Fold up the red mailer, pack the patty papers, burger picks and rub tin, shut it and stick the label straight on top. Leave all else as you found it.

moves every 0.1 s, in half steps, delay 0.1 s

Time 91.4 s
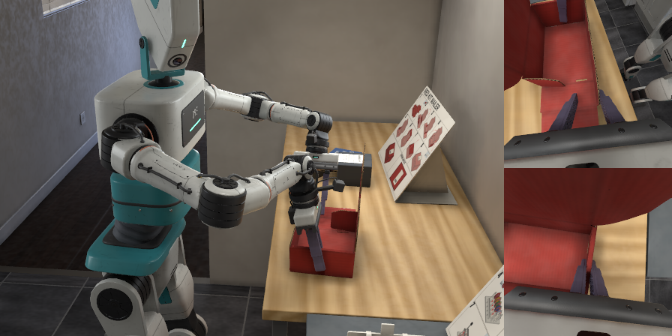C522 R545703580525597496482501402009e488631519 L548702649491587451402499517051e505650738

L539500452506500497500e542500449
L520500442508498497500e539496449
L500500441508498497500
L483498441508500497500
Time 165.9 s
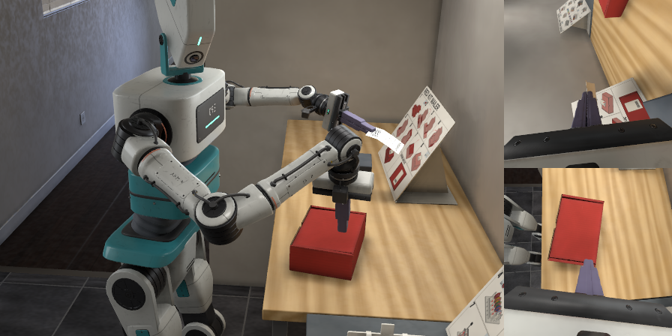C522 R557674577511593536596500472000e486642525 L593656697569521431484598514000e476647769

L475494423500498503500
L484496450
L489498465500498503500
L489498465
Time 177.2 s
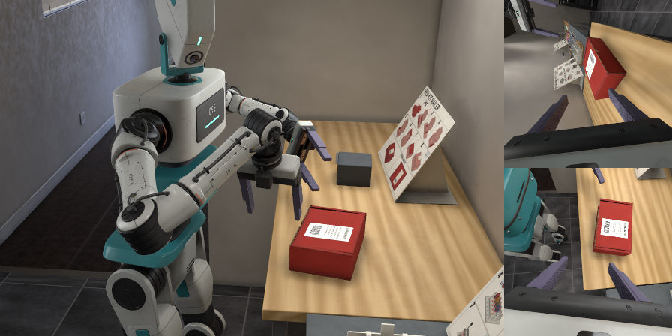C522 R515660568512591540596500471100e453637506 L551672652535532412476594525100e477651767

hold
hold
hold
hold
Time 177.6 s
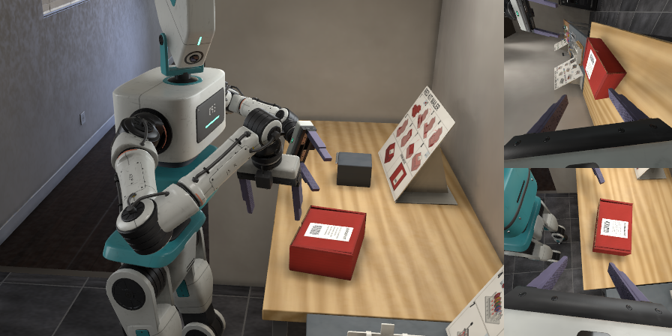C522 R515660568512591540596500471100e453637506 L551672652535532412476594525100e477651767

done
